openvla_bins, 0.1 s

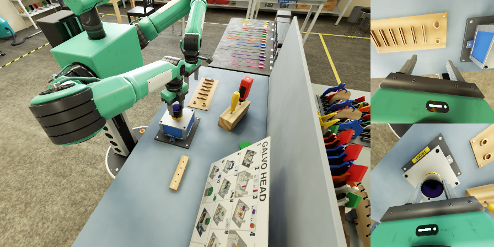R -39 -63 756, 3 65 76, 71 -55 44, 53. L 34 -223 902, 3 66 75, -57 63 -53, 80. Base. Camera 666, -3 -66 -75

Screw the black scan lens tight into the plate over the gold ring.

128 128 128 130 155 160 99 128 128 128 128 128 128 185 128 128 128
